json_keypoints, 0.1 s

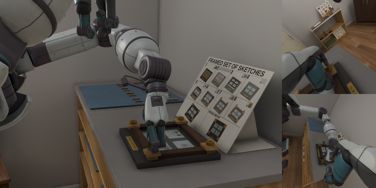R 342 -443 384, 0 0 -100, 71 71 0, 16, tips 24 32 133, 26 84 135, 8 55 93. L 530 -341 48, 0 0 -100, 27 96 0, 17, tips 24 -32 133, 26 -84 136, 9 -54 93. Base. Camera 167 -1109 427, 38 90 -24, 92 -39 0
{"right": {"points": [342.4, -443.5, 503.7, 329.5, -456.0, 383.7, 355.1, -430.4, 383.7], "thumb": [24.1, 32.4, 132.8], "index": [25.6, 83.5, 134.7], "middle": [8.5, 54.6, 92.8]}, "left": {"points": [530.2, -340.5, 168.0, 535.1, -323.0, 48.0, 525.3, -358.3, 48.0], "thumb": [24.1, -32.0, 133.4], "index": [25.5, -83.8, 135.8], "middle": [8.9, -54.3, 92.8]}, "base": [0.0, 0.0, 0.000]}

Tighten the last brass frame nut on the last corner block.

{"right": {"points": [342.3, -444.4, 503.7, 329.3, -457.0, 383.7, 355.1, -431.3, 383.7], "thumb": [24.1, 32.2, 132.8]}, "left": {"points": [530.2, -337.7, 168.0, 531.5, -321.7, 47.6, 529.8, -358.5, 48.4], "thumb": [23.9, -31.4, 133.6], "middle": [8.9, -54.3, 92.9]}, "base": [0.0, -0.1, 0.001]}
